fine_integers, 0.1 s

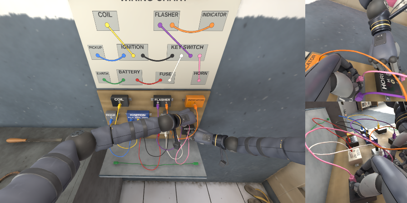R 585 -226 112, 65 34 -68, -1 90 44, 0, tips 17 39 124, 15 61 127, 6 46 63, -11 43 56, -22 42 51. L 602 -198 231, 63 -22 -75, -8 93 -35, 0, tips 16 -36 124, 17 -56 125, 7 -45 63, -10 -43 56, -22 -42 51. Base. Head 0 39. Camera 131 -1 742, 78 -1 -62, -1 -100 0
58527,-22604,11169,1946,23839,5589,0,1690,3950,12413,1526,6056,12686,623,4554,6286,-1059,4339,5580,-2184,4239,5083,60207,-19842,23061,-2542,24404,-4006,0,1642,-3596,12380,1708,-5629,12515,687,-4467,6323,-985,-4281,5599,-2178,-4154,5118,0,0,0,-80,6725

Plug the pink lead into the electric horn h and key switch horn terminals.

58832,-22625,11149,1955,23871,5586,34,1775,5627,11730,1822,4161,12003,619,4552,6293,-1078,4346,5545,-2127,4238,5111,61407,-19287,22711,-2652,24337,-3859,0,1864,-6479,11017,2121,-2767,11029,682,-4466,6278,-1003,-4344,5583,-2100,-4176,5206,-1,-1,0,-76,6727
